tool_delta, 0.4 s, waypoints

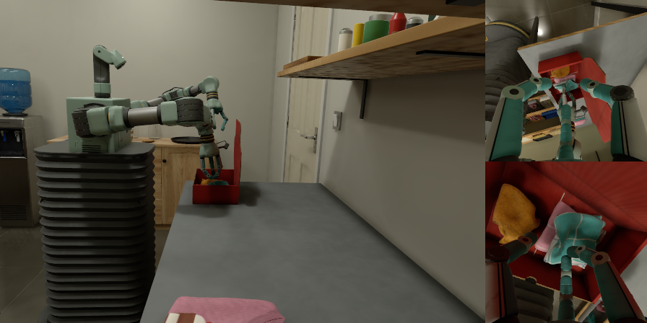R -114 352 1397, 17 98 1, 8 0 -100, 36, tips 0 -58 147, 9 5 146, -9 5 146. L -127 172 1663, 16 92 -35, 92 -1 38, 52, tips 0 34 146, 29 -17 147, -30 -17 146. Base. Camera 443, 1 20 98, 100 -4 0

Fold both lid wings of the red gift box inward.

R498495456500500504499t500500500i500500501m500500500 L500500500500500500499t500500500i500499500m500500500 B500500500
